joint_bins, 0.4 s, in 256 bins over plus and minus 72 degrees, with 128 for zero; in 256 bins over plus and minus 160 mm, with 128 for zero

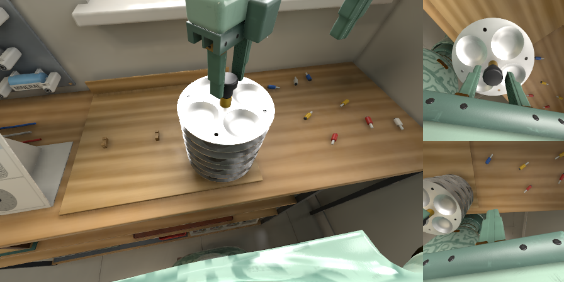R joints 138 53 -92 107 -114 139 -5, 433 -260 312, 0 1 -100, 18 -98 -1, 0. L joints 146 -2 -105 87 164 -95 148, 402 -76 263, 0 1 -100, 65 -76 0, 44. Torso joints 238. Base. Camera 180 -12 439, 54 -9 -84, -17 -99 0

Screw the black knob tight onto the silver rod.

128 128 128 128 128 128 128 0 127 128 129 128 127 127 124 49 128 128 128 128
